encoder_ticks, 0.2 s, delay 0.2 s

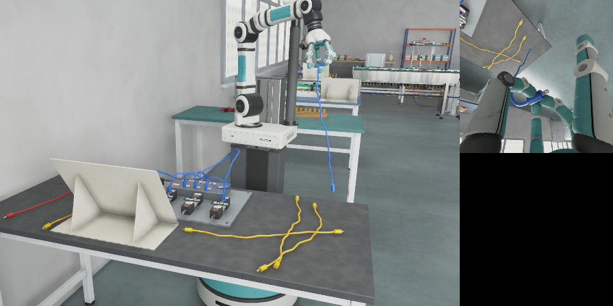R joints -64 -12 93 -2 79 -25, 267 402 1389, 19 30 -94, -1 95 30, 11, tips 0 -14 132, 96 -31 142, 8 10 131, -8 10 131, -89 -29 145. Torso joints 704. Base. Camera 1887 732 1499, -87 -40 -29, -42 91 1
1320,1910,3106,2023,2942,1763,11,0,-14,132,96,-31,142,8,10,131,-8,10,131,-89,-29,145,704,0,0,2048

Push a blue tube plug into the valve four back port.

1318,1915,3102,2021,2940,1765,0,-1,1,118,96,-31,143,14,-1,127,-10,-4,122,-89,-28,145,704,-1,-1,2048
